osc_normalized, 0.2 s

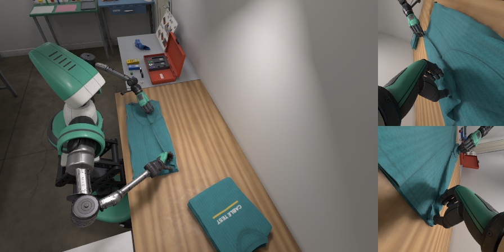R 453 -251 35, 64 0 -77, 0 100 0, 38, tips 15 20 124, 21 73 125, 4 74 125, -12 74 122, -28 76 109. L 413 223 48, 42 1 -91, 1 100 1, 36, tips 15 -21 125, 21 -73 126, 4 -73 125, -12 -74 122, -28 -76 110. Base. Camera 321 -899 1100, 23 63 -74, 95 -31 4

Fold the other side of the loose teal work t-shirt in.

[-0.003, 0.000, -0.001, 0.000, 0.000, 0.000, 0.04, 0.001, -0.023, 0.000, 0.000, 0.018, 0.000, 0.000, 0.017, 0.000, 0.000, 0.017, 0.000, 0.000, 0.024, 0.000, -0.007, 0.002, 0.002, 0.000, 0.000, 0.000, 0.03, 0.000, 0.025, 0.000, 0.000, -0.022, 0.000, 0.000, -0.021, 0.000, 0.000, -0.021, 0.000, 0.000, -0.021, 0.000, 0.000, 0.000, 0.000]
